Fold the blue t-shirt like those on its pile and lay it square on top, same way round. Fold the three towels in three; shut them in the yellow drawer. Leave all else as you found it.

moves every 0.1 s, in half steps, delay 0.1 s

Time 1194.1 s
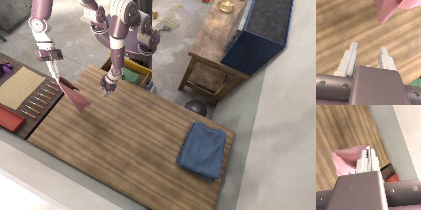C568 R381661348505569428444442441003e401588447 L428708351448582476457500590042e473599391

hold
hold
hold
hold
hold
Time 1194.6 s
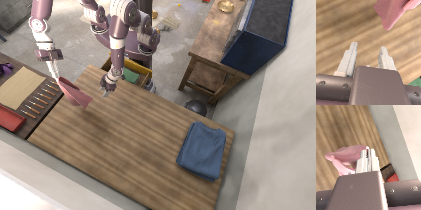C568 R381661348505569428444442441003e401588447 L428708351448582476457500590042e473599391

hold
hold
hold
hold
hold
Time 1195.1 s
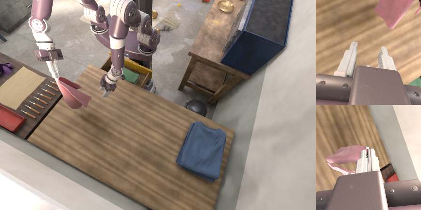C568 R381661348505569428444442441003e401588447 L428708351448582476457500590042e473599391

hold
hold
hold
hold
hold
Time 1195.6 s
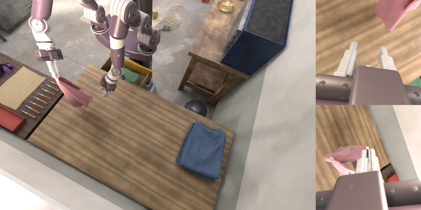C568 R381661348505569428444442441003e401588447 L428708351448582476457500590042e473599391

hold
hold
hold
hold
hold
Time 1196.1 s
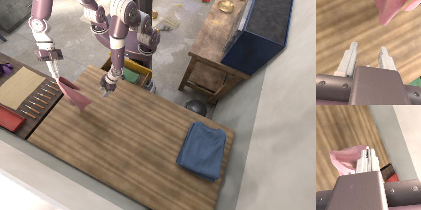C568 R381661348505569428444442441003e401588447 L428708351448582476457500590042e473599391

hold
hold
hold
hold
hold
